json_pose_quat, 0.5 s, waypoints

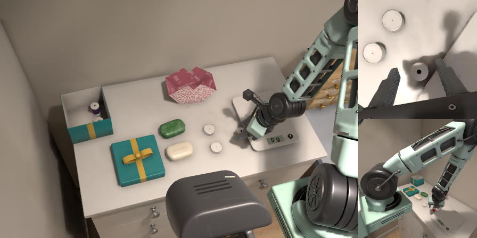R 581 -129 50, 26 27 -93, 71 -71 0, 58. Camera 99 298 1016, 50 -21 -84, -28 -96 7
{"arm": {"position": [0.581, -0.129, 0.050], "rotation": [0.074, -0.907, -0.375, -0.176], "gripper": 0.058}}

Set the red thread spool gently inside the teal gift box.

{"arm": {"position": [0.581, -0.130, 0.040], "rotation": [0.074, -0.907, -0.375, -0.175], "gripper": 0.021}}
